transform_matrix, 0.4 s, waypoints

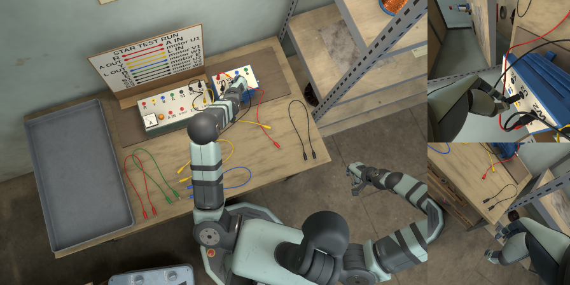R 383 -256 971, -29 -16 -94, 81 49 -33, 17, tips 13 19 104, 12 60 105, 6 36 62, -8 34 55. L 631 281 1018, 47 53 -71, -75 67 0, 0, tips 12 -29 105, 14 -45 106, 5 -37 62, -8 -33 56. Base. Camera 79 207 2268, 23 6 -97, 26 -97 0
right matrix: -0.515 0.807 -0.290 0.383 0.857 0.491 -0.156 -0.256 0.016 -0.329 -0.944 0.971; gripper: 0.017; thumb: 0.013 0.019 0.104; index: 0.012 0.060 0.105; middle: 0.006 0.036 0.062; ring: -0.008 0.034 0.055
left matrix: -0.469 -0.747 0.472 0.631 -0.528 0.665 0.528 0.281 -0.708 -0.002 -0.706 1.018; gripper: 0.000; thumb: 0.012 -0.029 0.105; index: 0.014 -0.045 0.106; middle: 0.005 -0.037 0.062; ring: -0.008 -0.033 0.056
base: 0.000 0.000 0.000

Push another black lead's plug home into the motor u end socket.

right matrix: -0.515 0.807 -0.290 0.383 0.857 0.490 -0.157 -0.256 0.016 -0.330 -0.944 0.971; index: 0.012 0.061 0.105; middle: 0.006 0.036 0.063; ring: -0.008 0.035 0.055
left matrix: -0.470 -0.747 0.471 0.631 -0.528 0.665 0.528 0.281 -0.707 -0.001 -0.707 1.018; thumb: 0.014 -0.044 0.101; index: 0.016 -0.032 0.101; middle: 0.005 -0.037 0.058; ring: -0.008 -0.034 0.052
